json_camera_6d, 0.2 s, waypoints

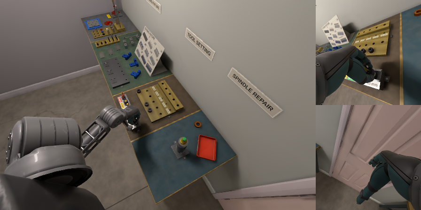R 345 453 53, 0 56 83, 89 -37 25, 96, tips 15 -12 123, 21 106 124, 4 106 125, -13 107 122. L -130 87 802, 0 56 83, -45 74 -50, 18, tips 14 -30 125, 24 -63 126, 5 -63 125, -10 -41 57. Base. Head 63 56. Camera 781, 0 -56 -83
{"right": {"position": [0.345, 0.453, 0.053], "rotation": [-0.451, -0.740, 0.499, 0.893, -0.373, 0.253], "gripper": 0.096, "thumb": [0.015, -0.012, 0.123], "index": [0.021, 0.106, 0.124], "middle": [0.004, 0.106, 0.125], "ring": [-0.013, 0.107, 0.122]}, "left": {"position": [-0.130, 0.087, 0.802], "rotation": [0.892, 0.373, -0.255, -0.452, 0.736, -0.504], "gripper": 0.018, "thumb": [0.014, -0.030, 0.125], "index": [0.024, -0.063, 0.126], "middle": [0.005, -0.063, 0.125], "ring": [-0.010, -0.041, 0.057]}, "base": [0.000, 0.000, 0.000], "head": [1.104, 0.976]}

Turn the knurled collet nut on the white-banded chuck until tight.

{"right": {"position": [0.345, 0.452, 0.052], "rotation": [-0.451, -0.740, 0.499, 0.893, -0.373, 0.253], "gripper": 0.096, "thumb": [0.015, -0.012, 0.123], "index": [0.021, 0.106, 0.124], "middle": [0.004, 0.106, 0.125], "ring": [-0.013, 0.107, 0.122]}, "left": {"position": [-0.129, 0.088, 0.803], "rotation": [0.703, 0.591, -0.396, -0.711, 0.583, -0.392], "gripper": 0.003, "thumb": [0.018, -0.048, 0.119], "index": [0.022, -0.054, 0.123], "middle": [0.005, -0.057, 0.122], "ring": [-0.010, -0.042, 0.056]}, "base": [0.000, 0.000, -0.001], "head": [1.103, 0.976]}
